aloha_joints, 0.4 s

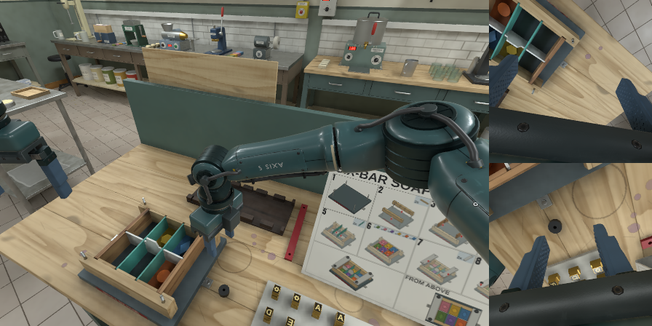R joints 95 1 -112 79 -81 70 21, 448 53 136, -1 -1 -100, 81 -59 0, 51. L joints 133 68 -125 104 -74 92 -149, 422 372 315, 1 0 -100, 0 100 0, 110. Torso joints 510. Base. Head 0 36. Camera 117 1 594, 81 0 -59, 0 -100 0
[2.320, 1.187, -2.176, 1.810, -1.297, 1.603, -2.594, 1.00, 1.656, 0.016, -1.948, 1.382, -1.405, 1.228, 0.375, 0.46, 0.510, 0.000, 0.000, 0.000, -0.002, 0.628]

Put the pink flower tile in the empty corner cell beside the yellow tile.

[2.320, 1.190, -2.177, 1.810, -1.298, 1.603, -2.596, 1.00, 1.656, 0.014, -1.948, 1.380, -1.405, 1.229, 0.375, 0.46, 0.510, -0.016, -0.059, -0.099, -0.001, 0.627]
